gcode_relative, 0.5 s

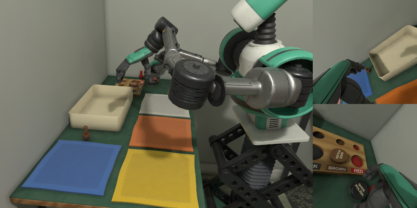R 450 -583 51, -1 0 -100, 83 -56 -1, 68, tips 15 5 124, 24 89 125, 6 88 125, -10 41 66, -21 39 59. L 496 -25 244, 0 0 -100, -100 0 0, 96, tips 15 12 123, 21 -106 124, 4 -106 125, -13 -107 122, -28 -104 102. Base. Camera 409 823 557, 0 -90 -44, -100 -3 4

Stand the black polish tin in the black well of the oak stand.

T1 G91 G1 X0.5 Y-0.9 Z-2.5 A-0.1 B0.0 C-0.3 S68.4
